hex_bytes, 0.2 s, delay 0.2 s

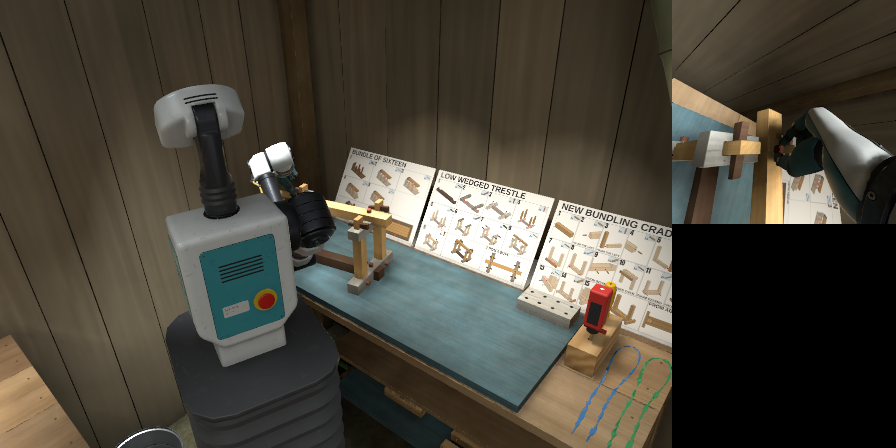R -196 685 1545, 34 91 24, -47 -5 88, 2, tips 14 36 124, 16 61 125, 6 44 64, -10 43 56, -22 41 51. Base. Camera 960, -3 47 88, 100 7 0

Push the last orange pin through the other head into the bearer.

800800800800800800E887FE7C87FF7FE835802800800800800800800800800800800800800
